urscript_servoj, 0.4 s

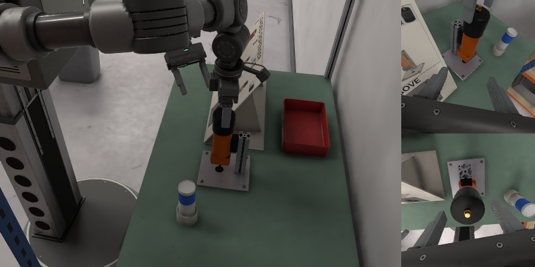R joints 104 4 -112 85 -70 16 159, 547 -53 1018, 0 0 -100, 20 -98 0, 80. L joints 44 38 -56 135 -61 -45 -83, 444 70 988, 48 -61 -63, -78 -62 0, 70. Torso joints 801. Base. Camera 628 -846 1704, -13 71 -70, 98 20 2
servoj([1.8212, 0.0673, -1.9597, 1.4816, -1.2240, 0.2839, 2.7821]) # right
rq_move(70) # right
servoj([0.7704, 0.6561, -0.9778, 2.3628, -1.0569, -0.7873, -1.4494]) # left
rq_move(93) # left
set_torso([0.801])
set_base([0.000, 0.000, 0.0000])

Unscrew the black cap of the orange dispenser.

servoj([1.7696, 0.0553, -1.9975, 1.4618, -1.1797, 0.2448, 2.8053]) # right
set_base([0.000, 0.000, 0.0001])
